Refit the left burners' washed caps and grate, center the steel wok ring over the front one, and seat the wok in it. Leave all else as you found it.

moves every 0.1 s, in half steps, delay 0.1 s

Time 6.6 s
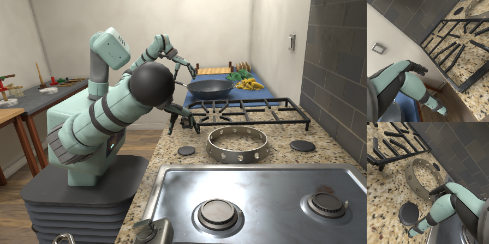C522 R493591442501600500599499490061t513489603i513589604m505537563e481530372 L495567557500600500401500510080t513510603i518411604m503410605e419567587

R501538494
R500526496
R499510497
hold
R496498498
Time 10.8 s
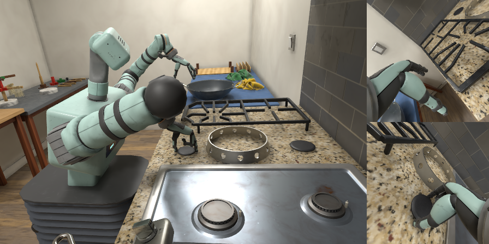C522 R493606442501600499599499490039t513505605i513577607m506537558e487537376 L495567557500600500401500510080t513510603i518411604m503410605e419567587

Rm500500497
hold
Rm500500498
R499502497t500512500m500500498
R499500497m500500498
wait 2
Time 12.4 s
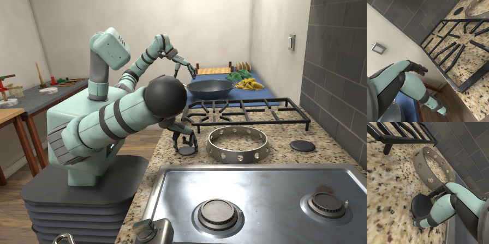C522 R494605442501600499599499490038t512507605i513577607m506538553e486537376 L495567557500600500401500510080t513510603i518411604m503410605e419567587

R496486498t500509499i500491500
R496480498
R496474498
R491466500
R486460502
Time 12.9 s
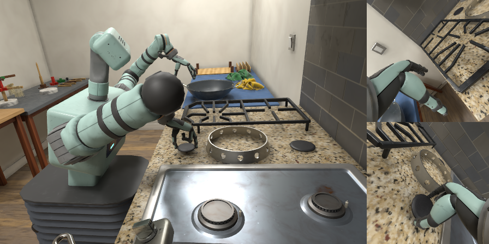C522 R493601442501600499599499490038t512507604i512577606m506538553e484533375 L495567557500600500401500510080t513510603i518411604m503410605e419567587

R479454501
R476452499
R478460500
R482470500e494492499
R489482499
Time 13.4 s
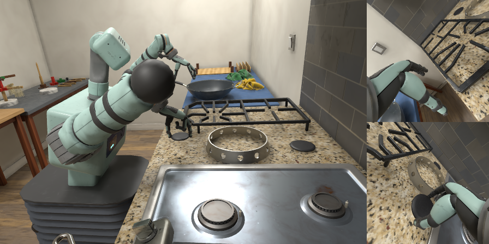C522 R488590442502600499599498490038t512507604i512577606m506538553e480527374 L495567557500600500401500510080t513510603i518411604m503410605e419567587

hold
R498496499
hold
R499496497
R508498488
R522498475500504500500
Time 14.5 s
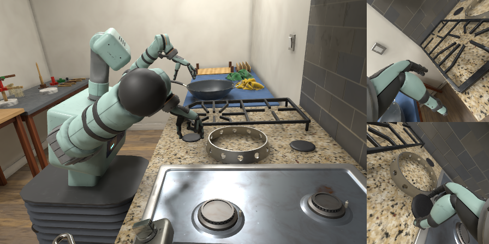C522 R502588429501600500598499482038t512507604i512577606m506538553e475532357 L495567557500600500401500510080t513510603i518411604m503410605e420567587

R571496433500512500500
R571496433499510497500
R572498431499510497500
R571496433501512498500
R571496433500512500500
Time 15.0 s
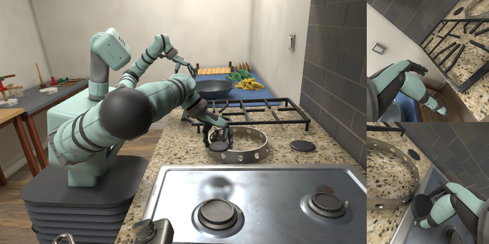C522 R523588410501600500596499472038t512507604i512577606m506538553e470537347 L495567557500600500401500510080t513510603i518411604m503410605e419567587

R571496433498512499500
R571496433499512497500
R571496433499512497500
R571496433499512497500
R571496433501510498500
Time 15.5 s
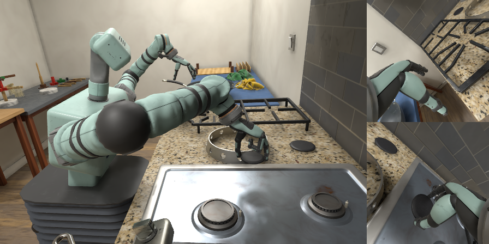C522 R543588392500600499592499461038t512507604i512577606m506538553e471541345 L495567557500600500401500510080t513510603i518411604m503410605e419567587

R571498433501510498500
R572496434499512497500
R571500436499512497500
R568508438499512497500
R561520444499510497500
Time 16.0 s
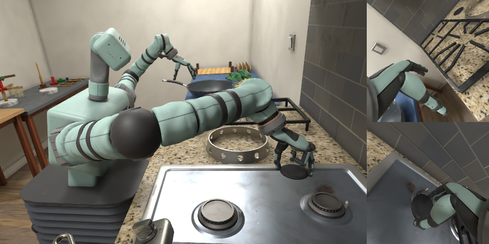C522 R564589373500600500587500451038t512507604i512577606m506538553e477546349 L495567557500600500401500510080t513510603i518411604m503410605e419567587

R550526456499508497500
R537528467499508497500
R521518481
R507506495
hold
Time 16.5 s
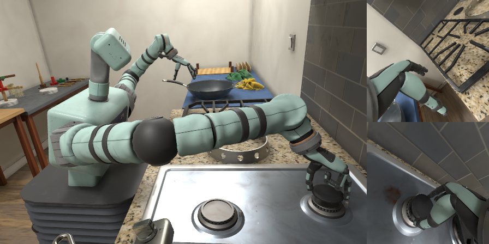C522 R575596364501600499584499446038t512507604i512577606m506538553e482552354 L495567557500600500401500510080t513510603i518411604m503410605e419567587

hold
hold
hold
R498500499
R496506500
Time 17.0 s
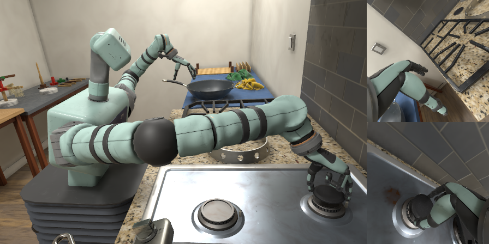C522 R575596364501600499584498446038t512507604i512577606m506538553e482552354 L495567557500600500401500510080t513510603i518411604m503410605e419567587

R496510500
R496510500
R497508501
R500506500
R500502500
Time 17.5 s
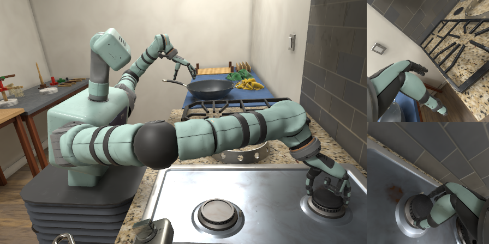C522 R575600364501600499584498446038t512507604i512577606m506538553e483553353 L495567557500600500401500510080t513510603i518411604m503410605e419567587

R499500502
R496498503
R494498503
R493498501
R492498498t502508500i502490501
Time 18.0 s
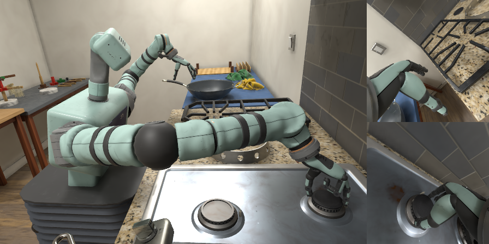C522 R574600364501600499584498446038t511508604i512578606m506538553e482553353 L495567557500600500401500510080t513510603i518411604m503410605e419567587

R494496495
R497496494
R500498496t500509500i500487501
R502498496
R501498498
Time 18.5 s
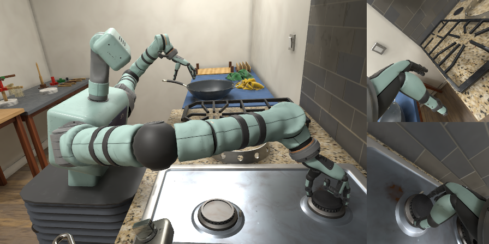C522 R574600364501600499584499446038t512506604i513577606m506538553e482553353 L495567557500600500401500510080t513510603i518411604m503410605e419567587

R500498500t501511499i501490500
hold
R496496500
hold
R496496500
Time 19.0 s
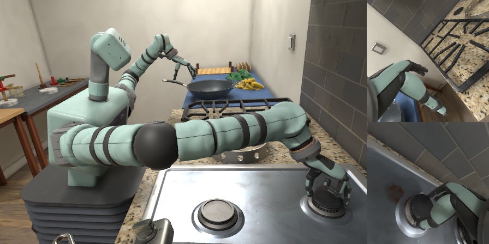C522 R574600364501600499584499446038t512507604i514577606m506538553e482553353 L495567557500600500401500510080t513510603i518411604m503410605e419567587

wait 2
R498498499t501508500i500492501
Rt500503500i500497500
Rt500499500i500501500
Rt500499500i500501500
Rt500498500i500502500
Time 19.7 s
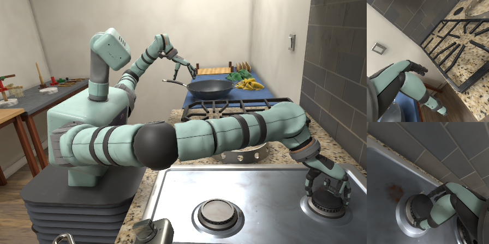C522 R574600364501600499584498446040t512506604i514579606m506538553e482553353 L495567557500600500401500510080t513510603i518411604m503410605e419567587

Rt500498500i500502500
Rt500493500i500505500m500500501
Rt501492500i500503500m500499505
Rm500498506
Ri499498500m500499506
Rm500500505
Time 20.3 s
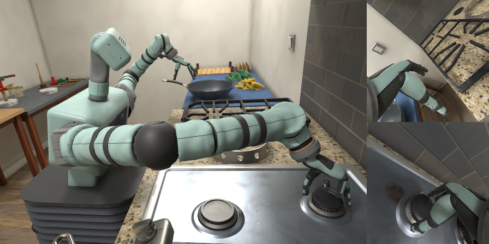C522 R574600364501600499584498446050t512497604i513583606m506536559e482553353 L495567557500600500401500510080t513510603i518411604m503410605e419567587

hold
hold
R496486498
R497472501502498501500t500498500i500503499m500500501
R500456504502494501500t500493499i500508498
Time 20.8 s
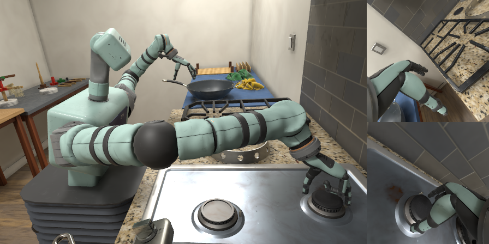C522 R574597364501600500584499446051t513496604i513582605m506537562e482552353 L495567557500600500401500510080t513510603i518411604m503410605e419567587

R503446508500492500500
R503456506500494500500i500504499
R503472506502494501500
R501486503
R497494501
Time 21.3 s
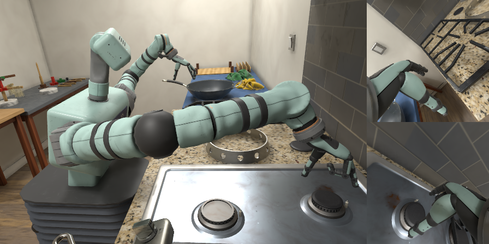C522 R576588366500600500587500451060t513490603i513589604m506537562e483549356 L495567557500600500401500510080t513510603i518411604m503410605e419567587

hold
hold
hold
B500502504
B501509516
B501520533
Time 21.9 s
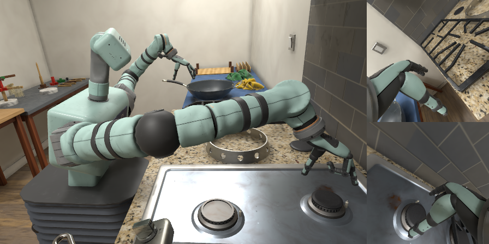C522 R578589370500600501588500453060t513490603i513589604m506537562e485549359 L493566559500600500400500508080t513510603i518411604m503410605e417567589

R500494509497500501500 B501529548
B501533557
B501534559
B500531553
B500524541
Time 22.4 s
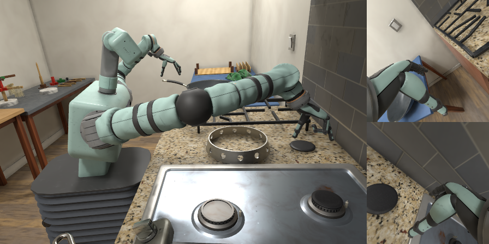C522 R592588428500600499596500472060t513490603i513589604m506537562e504549396 L471567596500600499401500488080t513510603i518411604m503410605e390567607

B501514524
hold
hold
hold
hold
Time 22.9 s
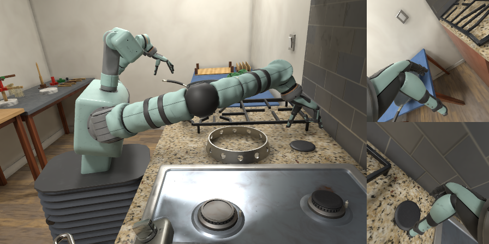C522 R594589437500600500597500476060t513490603i513589604m506537562e507549404 L466566599500600500401500484080t513510603i518411604m503410605e385567610

hold
hold
hold
hold
hold
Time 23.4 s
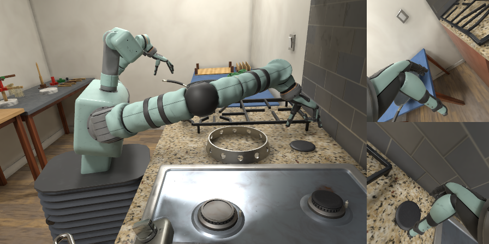C522 R594588438500600500597500476060t513490603i513589604m506537562e507549404 L465567601500600500401500484080t513510603i518411604m503410605e385567610

hold
hold
hold
R496510498
R497524496
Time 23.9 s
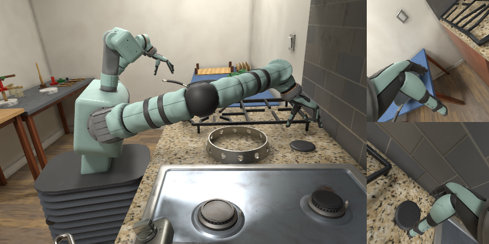C522 R594589438500600500597500476060t513490603i513589604m506537562e507549404 L465567601500600500401500484080t513510603i518411604m503410605e385567610

R499534497
R497536496
R496524498
R496508498
R496500498
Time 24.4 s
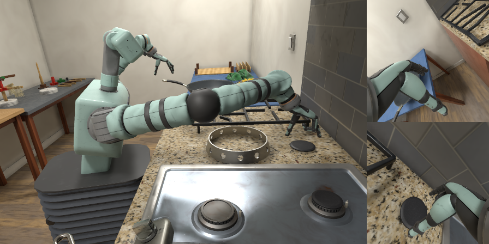C522 R594597438500600500597500476060t513490603i513589604m506537562e507552403 L465567600500600500401500484080t513510603i518411604m503410605e385567610

hold
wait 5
R499504497
R499512497
R497522496
R497528496503500499500
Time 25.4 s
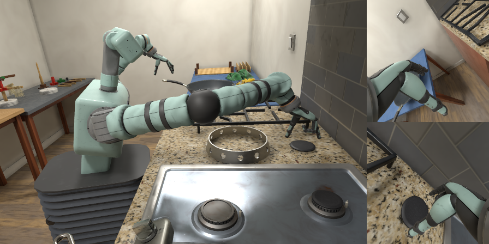C522 R594599438500600500597500476060t513490603i513589604m506537562e508554402 L465567601500600500401500484080t513510603i518411604m503410605e385567610

R497526496
R497522496
R496516498
R498510499
R498504499
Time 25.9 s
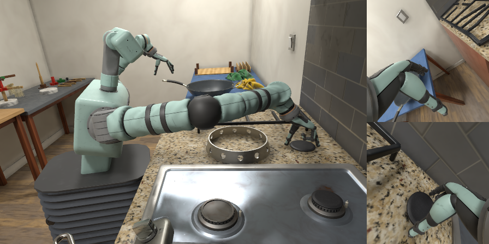C522 R594606438500600501597500476060t513490603i513589604m506537562e508557401 L465567600500600500401500484080t513510603i518411604m503410605e385567610

hold
Rt500507501i500493501
R499500497t500509501i500491501
Rt500509501i500491501
Rt500508501i500497501
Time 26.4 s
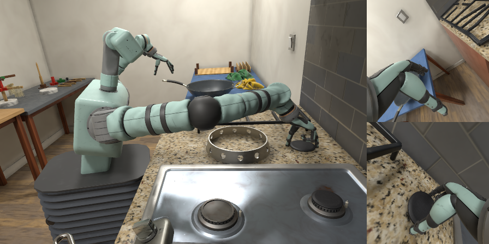C522 R594606438500600501597500476052t513495604i512583604m506537562e508557401 L465567601500600500401500484080t513510603i518411604m503410605e385567610

Rt500504501i500494501
Rt500508502i500490502m500500499
Rt501512502i501485502m500500497
hold
Rt501513501m500500497
Rm500500497
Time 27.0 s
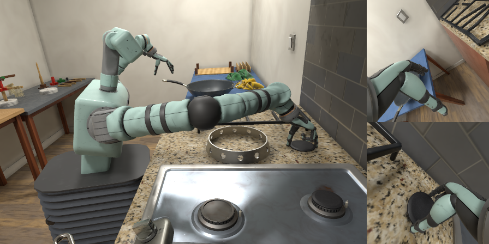C522 R594606438501600501597500476051t513496604i512582605m506537559e508557401 L465567601500600500401500484080t513510603i518411604m503410605e385567610

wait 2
R499504497t500516501i501484501m500500497
R499506497t501527501i502473500
Rt502537498i503463497
Rt502538498m500501498
hold
R499508497
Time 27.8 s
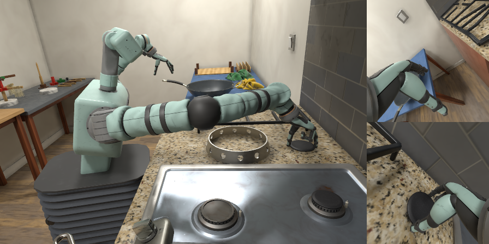C522 R594606438501600501597499476050t513497604i513581605m506538553e508557402 L465567601500600500401500484080t513510603i518411604m503410605e385567610

Rt502534498i502466497m500500499
R499506497t501529500i501471499
R499502497t501526500i501474500
R497500496t501523501i501477501
R497496496t501521501i501479501
Rt501520501i501480501
R496492498t501519501i500481501
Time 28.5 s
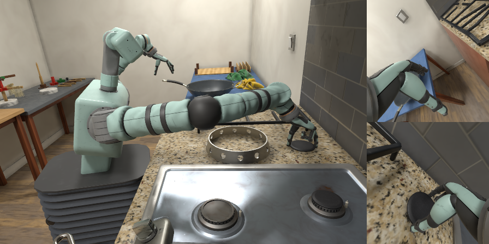C522 R594606438500600501597500476050t513496604i513581605m506538553e508557401 L466567601500600500401500484080t513510603i518411604m503410605e385567610

R496488498t501518501
R496484498i501482501
R496480498
R494474499t500517501i501483501
R491464500
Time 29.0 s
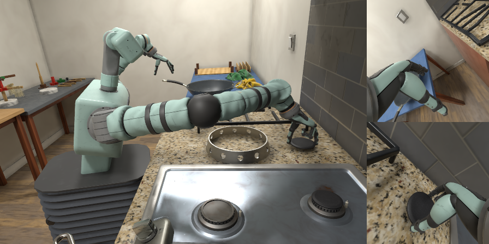C522 R593602438500600501597500476050t513496604i513581605m506538553e508555401 L465567600500600500401500484080t513510603i518411604m503410605e385567610

R486458502
R481454502
R479452502
R478456504
R481464502
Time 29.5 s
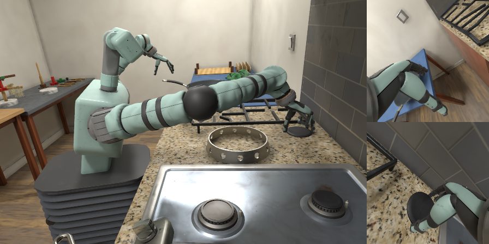C522 R589591439500600501597500476050t513496604i512581605m506538553e505548399 L465567600500600500401500484080t513510603i518411604m503410605e385567610

R488478501
hold
hold
hold
hold
R486496488500502500500
